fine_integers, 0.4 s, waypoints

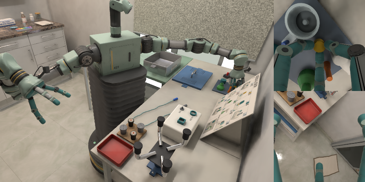R 366 -443 256, 59 52 -62, 69 -73 5, 142, tips 0 -82 147, 71 41 147, -71 41 147. L 484 726 43, 10 20 -98, 98 16 13, 18, tips 0 19 146, 16 -10 146, -11 -6 146. Base. Camera 977 -471 705, -68 46 -57, 54 84 4
36649,-44260,25571,-24007,-9881,-11912,14210,0,-8183,14668,7069,4080,14674,-7072,4082,14673,48447,72618,4348,-19726,-23527,-3347,1792,0,1898,14599,1613,-1014,14613,-1148,-578,14583,0,0,0

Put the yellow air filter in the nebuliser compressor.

36618,-44270,25580,-24002,-9876,-11913,14210,0,-8180,14669,7068,4079,14675,-7068,4079,14675,48948,69651,16136,-20288,-23136,-3237,324,0,1041,14246,613,-214,14112,-135,-88,13978,3,8,4
